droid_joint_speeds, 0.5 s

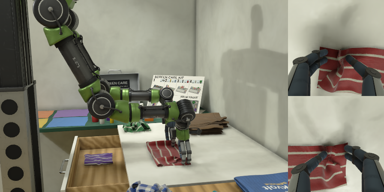R joints -5 19 69 37 -83 91, 590 -119 820, 5 -5 -100, 0 -100 5, 43, tips 0 -31 145, 12 29 147, -12 29 147. L joints -5 18 70 37 -83 91, 588 120 820, 5 5 -100, 1 -100 -5, 45, tips 0 33 146, 12 -29 146, -12 -29 147. Torso joints 699. Base. Camera 246 -1391 1326, 13 98 -17, 99 -14 -2

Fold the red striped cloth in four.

[0.00, 0.00, 0.00, 0.00, 0.00, 0.00, 0.69, 0.000, 0.004, 0.001, 0.000, 0.000, 0.000, 0.000, 0.000, 0.000, 0.00, 0.01, -0.01, 0.00, 0.00, -0.01, 0.70, 0.000, -0.007, 0.000, 0.000, 0.000, 0.000, 0.000, 0.000, 0.000, 0.000, 0.000, 0.000, 0.000]
